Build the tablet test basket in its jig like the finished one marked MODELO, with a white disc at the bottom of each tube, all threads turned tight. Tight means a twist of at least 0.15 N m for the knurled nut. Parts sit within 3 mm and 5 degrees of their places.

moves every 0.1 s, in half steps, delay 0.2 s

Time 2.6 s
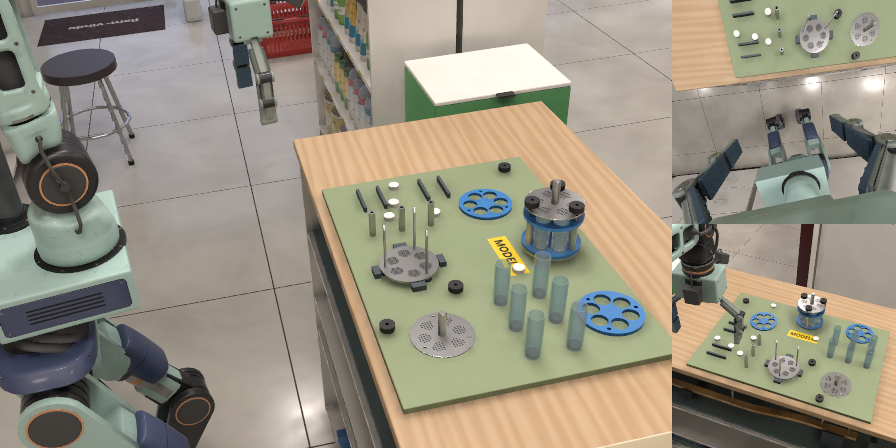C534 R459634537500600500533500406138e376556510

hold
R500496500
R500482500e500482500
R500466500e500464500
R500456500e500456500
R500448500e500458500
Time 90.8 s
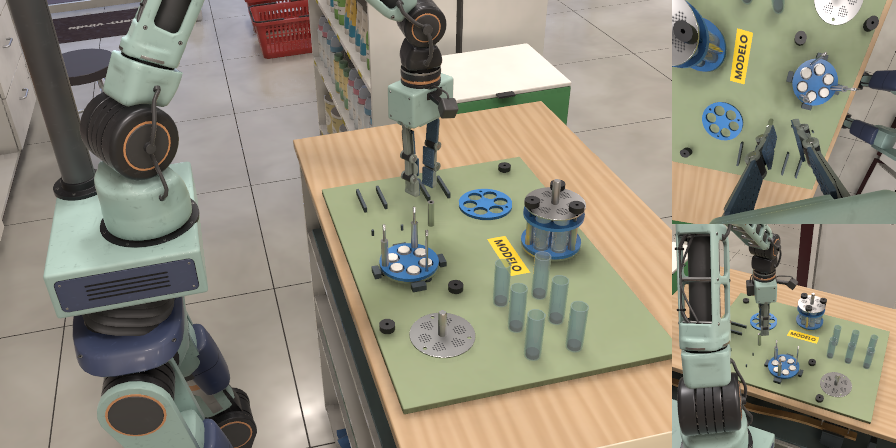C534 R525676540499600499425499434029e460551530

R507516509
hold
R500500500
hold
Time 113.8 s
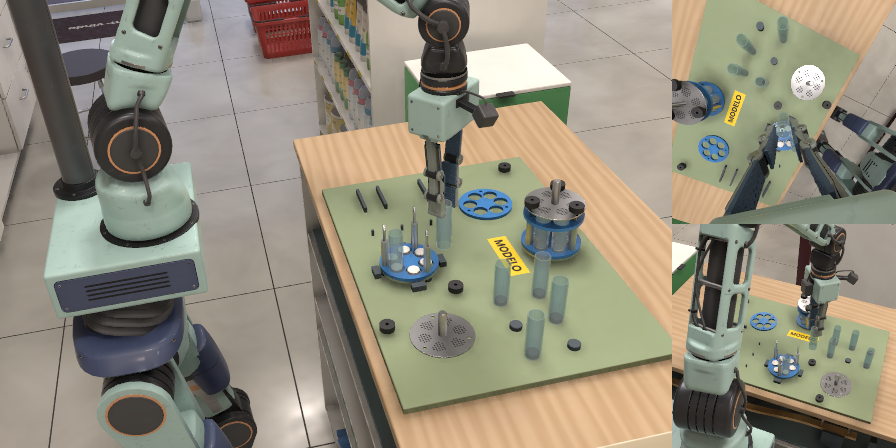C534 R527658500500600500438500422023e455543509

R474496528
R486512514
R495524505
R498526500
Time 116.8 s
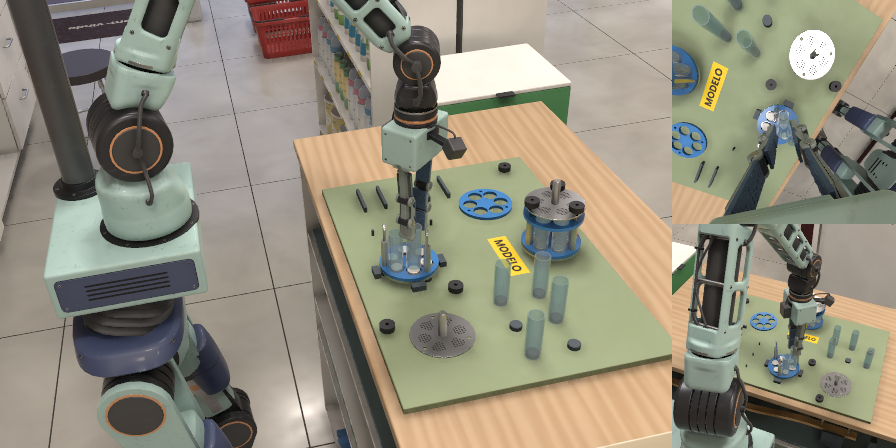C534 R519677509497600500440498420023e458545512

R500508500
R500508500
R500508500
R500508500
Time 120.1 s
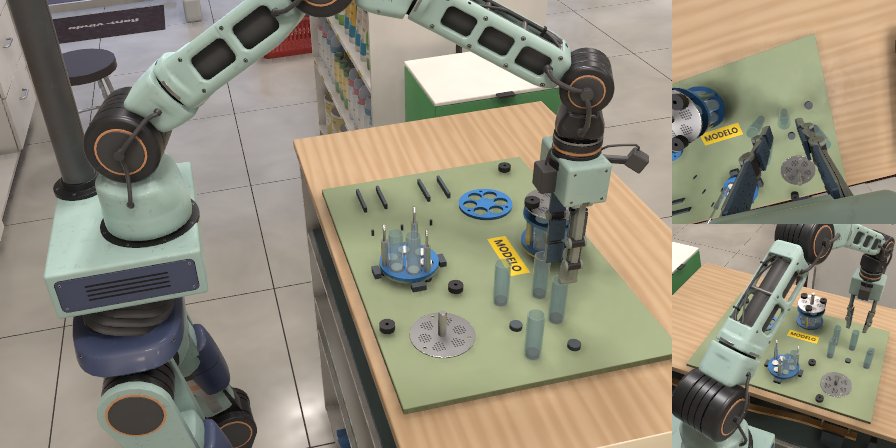C534 R570676479498600500516500401042e492573495

hold
hold
R500518502
R500534502
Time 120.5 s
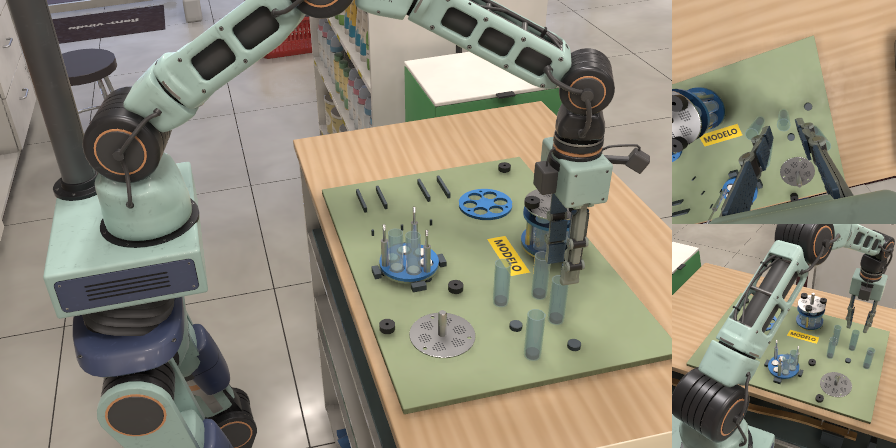C534 R570676479499600500516500401042e492572495

R500536502
R500524500
R500512500
R500504500
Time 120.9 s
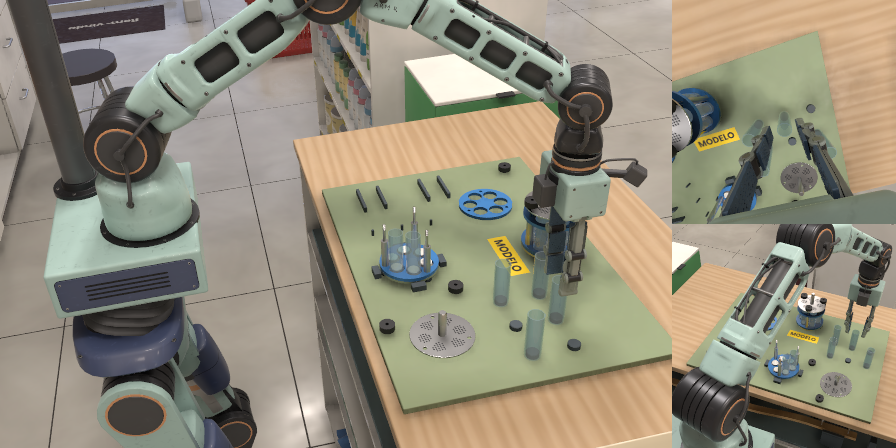C534 R570682479499600500516500401042e493575495

hold
R500500500500500500475
hold
hold
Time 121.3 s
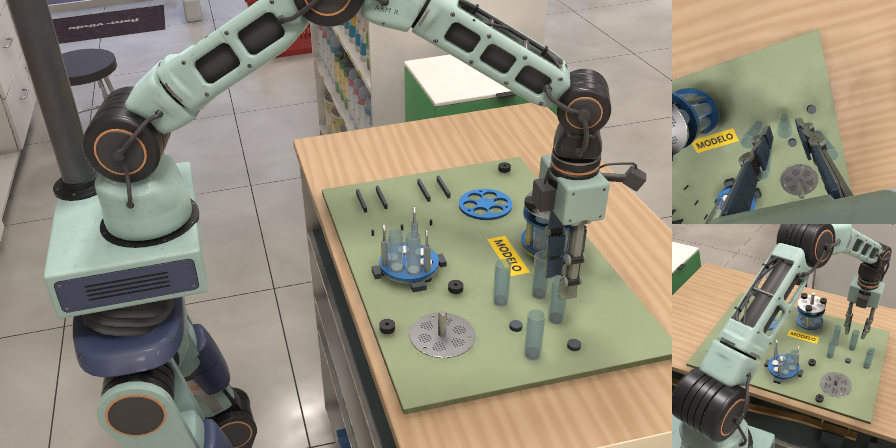C534 R570683479499600500516500401042e493575495

hold
hold
hold
hold
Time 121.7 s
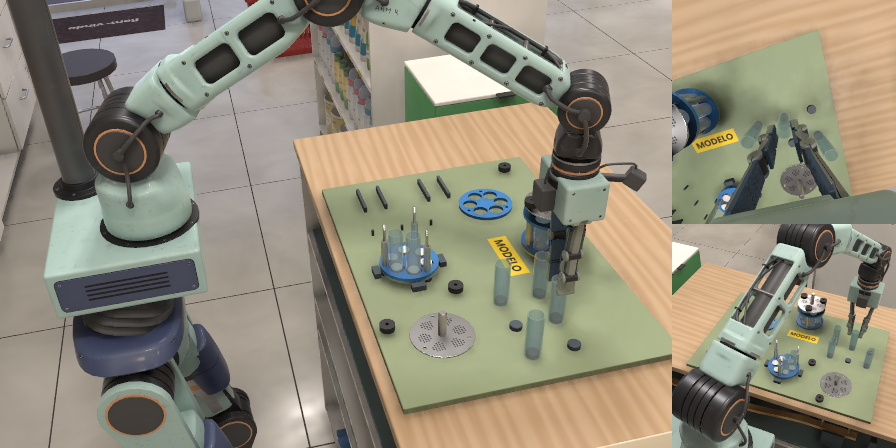C534 R570684479499600500516500401024e494575495

R500500500500500500490
hold
hold
hold
hold
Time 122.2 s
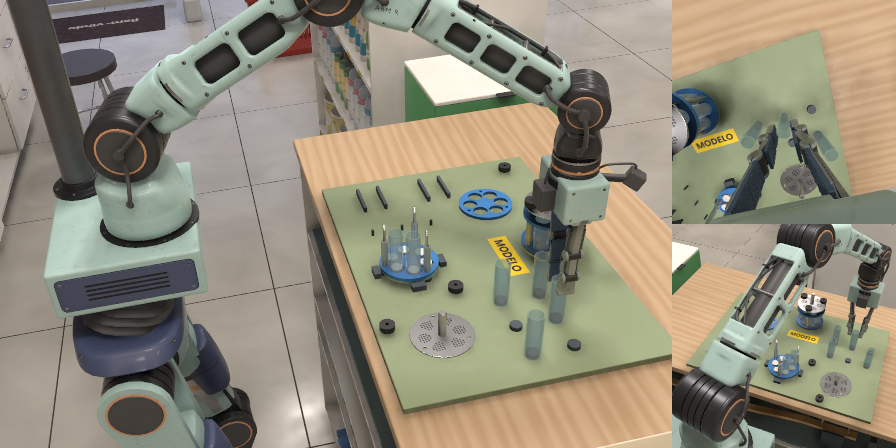C534 R570684479499600500516500401024e494575495

R500486500
R498470500500498500500
R487444508500486500500
R475426520500474500500
R456420534500468500500
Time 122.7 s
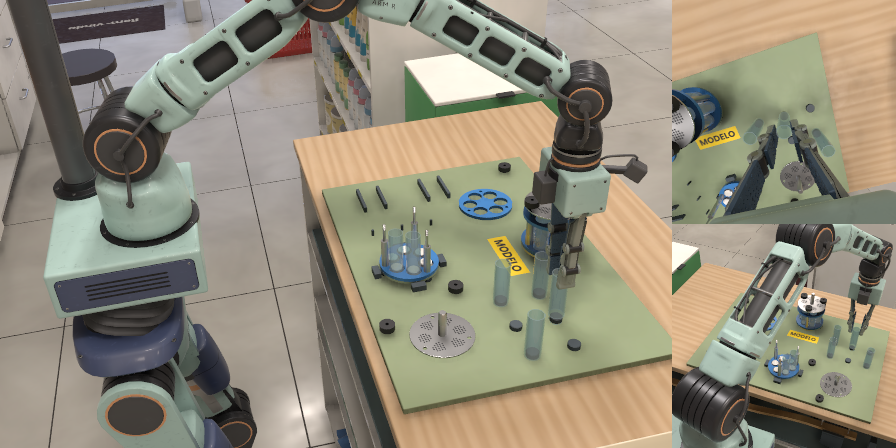C534 R570680479499600500517500401024e493574495

R440428545500466500500
R427438553500464502500
R421448558501464504500
R418458564501462504500
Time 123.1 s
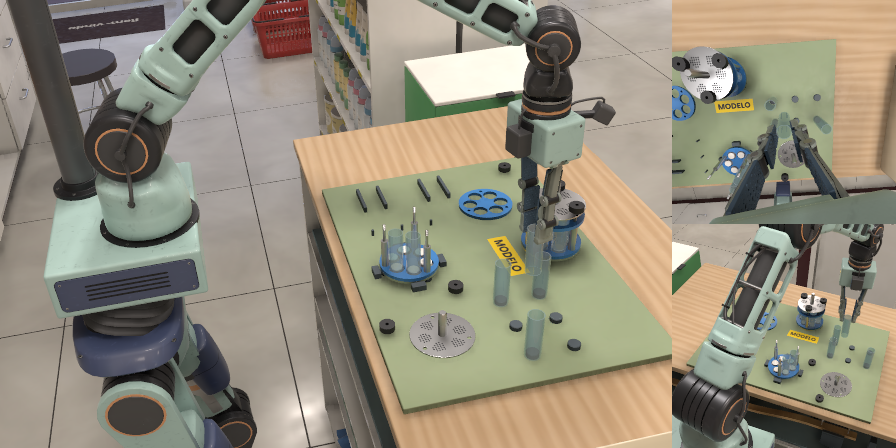C534 R559663487501600499541499409024e481560498

R414466565500462502500
R412478565500464502500
R414490565500466502500
R424510559500468502500
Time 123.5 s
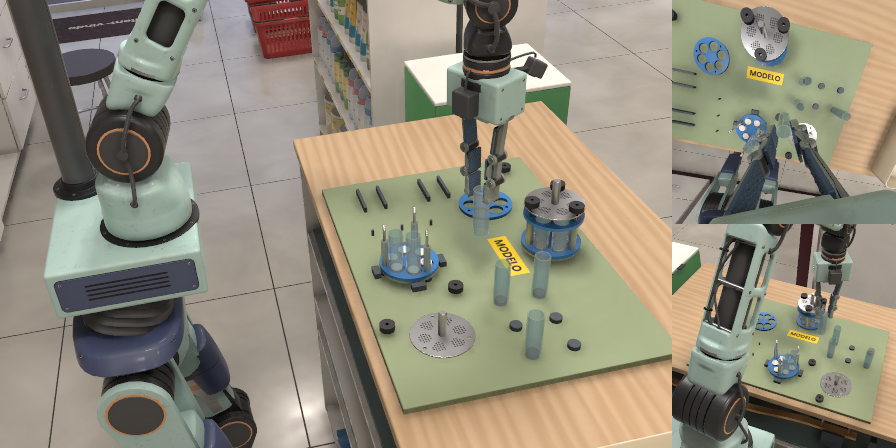C534 R541654501500600499565499424024e464547501

R434524550500470502500
R460530530500480502500
R484528512
R496518503502498502500
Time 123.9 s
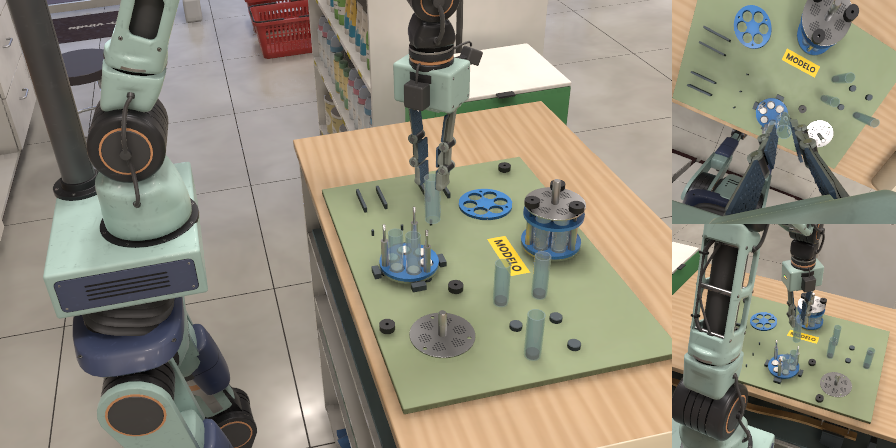C534 R526656512500600499580499440024e451541503

R498508500
hold
hold
hold
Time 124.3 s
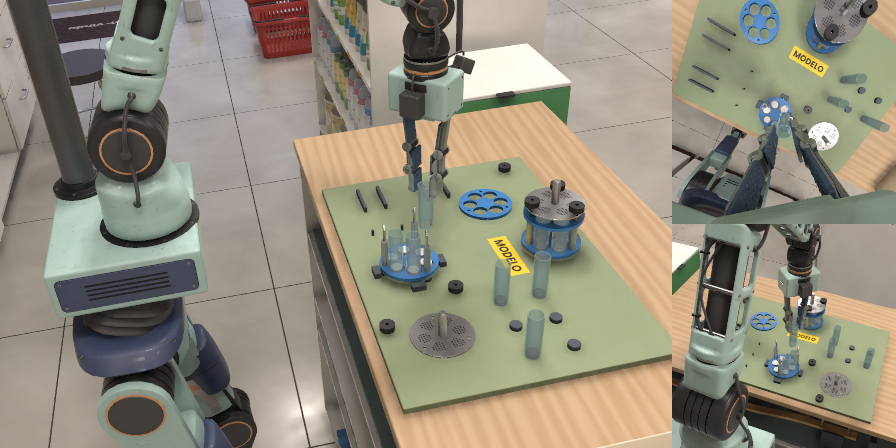C534 R524660513499600500582501443024e452541503

R500514502
R500532502498500502500
R500546502
R502548500
R500542498
